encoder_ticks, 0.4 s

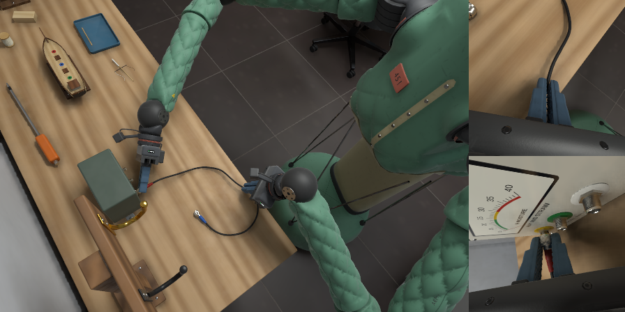R joints 68 41 -87 97 -76 19 33, 841 -1 38, 33 84 -43, 19 -51 -84, 14. L joints 26 39 -46 139 -143 89 25, 545 65 38, 39 -36 -85, -68 -73 0, 4. Torso joints 622. Camera 764 326 897, -22 -39 -90, -96 26 12
2817,2515,1059,3154,1181,2268,2421,14,2342,2489,1523,3630,426,3059,2333,4,622

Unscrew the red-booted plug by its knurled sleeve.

2922,2501,952,3188,857,2324,2702,0,2343,2489,1524,3630,428,3060,2333,0,621
